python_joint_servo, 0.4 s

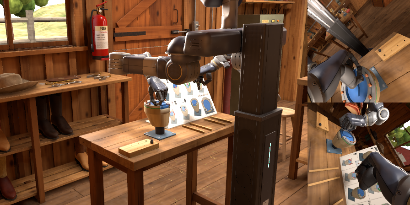R joints 89 46 -61 130 79 -90 -29, 369 -245 1018, 25 0 -97, 63 76 16, 0, tips 21 44 80, 17 48 125, 7 44 74, -10 40 66, -22 39 60. L joints 8 90 -95 67 121 -107 -124, 406 34 965, 0 0 -100, 99 -11 0, 3, tips 18 -33 106, 18 -58 108, 7 -44 64, -10 -42 57, -22 -42 52. Torso joints 577. Base. Camera -748 1137 1394, 71 -66 -25, -69 -73 -1
right.servo_j([1.555, 0.807, -1.065, 2.272, 1.373, -1.563, -0.502])
right.gripper.move(0.000)
right.move_thumb(0.021, 0.044, 0.080)
right.move_index(0.017, 0.048, 0.125)
right.move_middle(0.007, 0.044, 0.074)
right.move_ring(-0.010, 0.040, 0.066)
right.move_little(-0.022, 0.039, 0.060)
left.servo_j([0.146, 1.567, -1.655, 1.162, 2.120, -1.875, -2.173])
left.gripper.move(0.003)
left.move_thumb(0.018, -0.033, 0.106)
left.move_index(0.018, -0.058, 0.108)
left.move_middle(0.007, -0.044, 0.064)
left.move_ring(-0.010, -0.042, 0.057)
left.move_little(-0.022, -0.042, 0.052)
torso.move(0.577)
base.move(0.000, 0.000, 0.000)

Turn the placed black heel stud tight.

right.move_little(-0.022, 0.039, 0.059)
left.servo_j([0.145, 1.448, -1.475, 1.161, 1.959, -1.979, -2.116])
left.gripper.move(0.000)
left.move_thumb(0.018, -0.035, 0.105)
left.move_index(0.019, -0.055, 0.107)
left.move_middle(0.007, -0.045, 0.063)
left.move_ring(-0.011, -0.043, 0.056)
left.move_little(-0.021, -0.042, 0.052)
